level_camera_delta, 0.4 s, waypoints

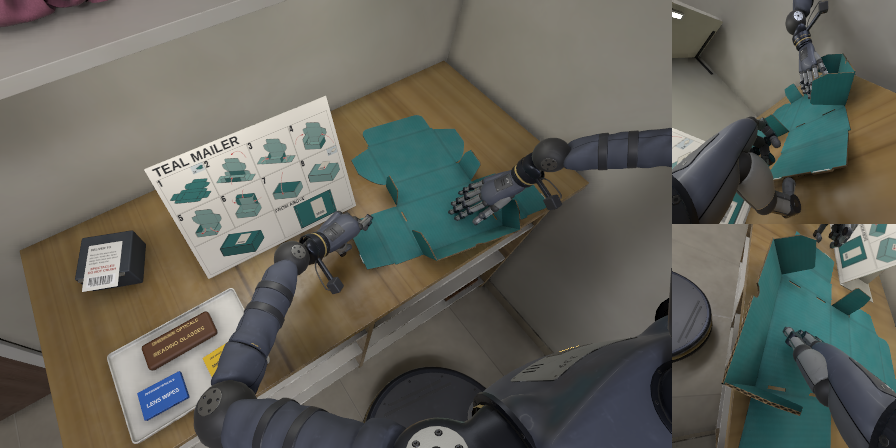R 410 852 530, 27 96 4, -96 27 -2, 30, tips 55 104 75, 27 143 97, 5 155 100, -18 145 98, -40 122 85. L 49 835 447, 35 88 32, -65 47 -60, 29, tips 16 -16 107, 16 -78 108, 6 -43 74, -10 -40 66, -21 -39 59. Base. Camera 870, -1 86 50, 100 1 0

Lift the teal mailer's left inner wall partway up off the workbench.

R510516496497499488485t500500500i500500500m505471523r500500500l500500500 L520518507502500497499t500500500i500500500m500500499r500500500l500500500 B500500500
